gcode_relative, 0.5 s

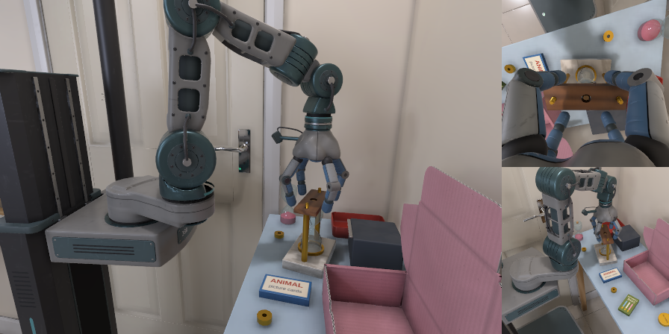R 480 17 163, 0 0 -100, 92 39 0, 92, tips 0 -55 157, 55 0 157, 0 55 157, -55 0 157. Base. Camera 388 -638 406, -8 96 -26, 100 8 0

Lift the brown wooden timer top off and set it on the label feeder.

G91 G1 X0.3 Y-0.2 Z-1.0 A0.0 B0.0 C0.0 S81.7
M100 (thumb) 0.0 5.4 0.3
M100 (index) -5.5 0.0 0.3
M100 (middle) 0.0 -5.3 0.0
M100 (ring) 5.7 0.0 0.3
